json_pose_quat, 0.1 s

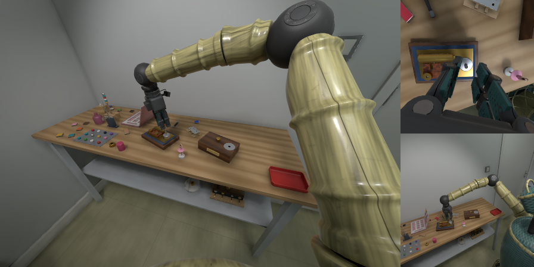R 724 165 128, 8 -12 -99, -83 -56 0, 30. Head -2 35. Camera 138 -3 467, 82 -2 -57, -3 -100 0
{"arm": {"position": [0.724, 0.165, 0.128], "rotation": [0.036, 0.881, -0.467, 0.063], "gripper": 0.030}, "head": [-0.030, 0.608]}

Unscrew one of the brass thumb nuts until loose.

{"arm": {"position": [0.733, 0.209, 0.119], "rotation": [0.013, 0.829, -0.558, 0.020]}}
